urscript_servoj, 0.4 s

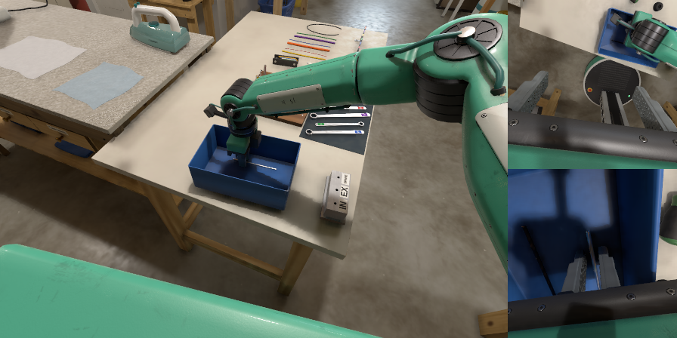R joints 100 -9 -121 75 -72 62 -9, 569 148 818, 3 1 -100, 100 -7 3, 16. L joints 137 49 -104 95 123 -109 49, 510 291 1255, 0 0 -100, 0 -100 0, 110. Torso joints 574. Camera 129 19 1358, 60 14 -79, 22 -97 0
servoj([1.7478, -0.1544, -2.1071, 1.3027, -1.2544, 1.0739, -0.1599]) # right
rq_move(217) # right
servoj([2.3947, 0.8490, -1.8123, 1.6655, 2.1480, -1.9011, 0.8481]) # left
rq_move(0) # left
set_torso([0.574])

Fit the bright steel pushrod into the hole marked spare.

servoj([1.7450, -0.1542, -2.1084, 1.3026, -1.2570, 1.0722, -0.1594]) # right
servoj([2.3941, 0.8485, -1.8124, 1.6642, 2.1477, -1.9012, 0.8473]) # left
